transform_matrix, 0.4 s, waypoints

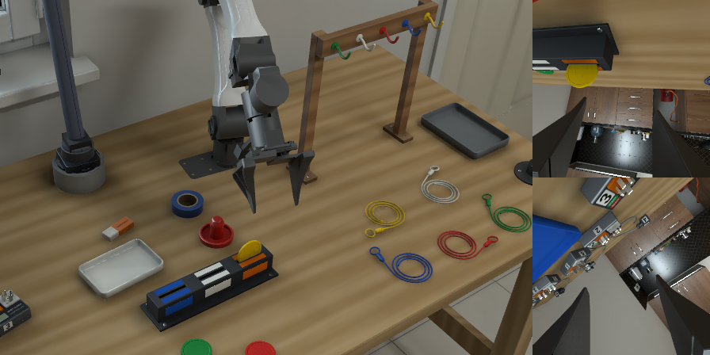R 270 -323 128, 91 12 -39, 7 89 44, 75. L 341 241 112, 73 -12 -67, 20 98 5, 75. Camera 1293 -391 1052, -67 43 -61, 49 87 7
right matrix: -0.401 0.071 0.913 0.270 0.434 0.893 0.121 -0.323 -0.807 0.445 -0.389 0.128; gripper: 0.075
left matrix: -0.652 0.204 0.730 0.341 0.177 0.977 -0.116 0.241 -0.737 0.053 -0.673 0.112; gripper: 0.075

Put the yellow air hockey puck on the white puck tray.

left matrix: -0.878 -0.046 0.476 0.333 -0.018 0.998 0.065 0.175 -0.478 0.048 -0.877 0.102
